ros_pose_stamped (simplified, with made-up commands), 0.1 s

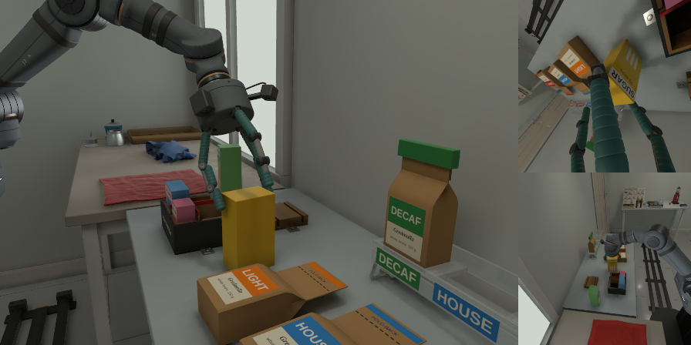R 584 -219 918, 10 -58 -81, -13 80 -59, 98. Base. Camera 365 -765 1113, 38 89 -26, 92 -39 0
pose: {position: {x: 0.5836, y: -0.2192, z: 0.9178}, orientation: {x: -0.075, y: 0.947, z: -0.310, w: 0.026}}
gripper: {position: 0.0985}
base: {forward: 0.0000, left: 0.0000, turn_left: 0.000}

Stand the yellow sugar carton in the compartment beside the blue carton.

pose: {position: {x: 0.5835, y: -0.2206, z: 0.9135}, orientation: {x: -0.075, y: 0.947, z: -0.310, w: 0.027}}
base: {forward: 0.0000, left: -0.0001, turn_left: 0.000}
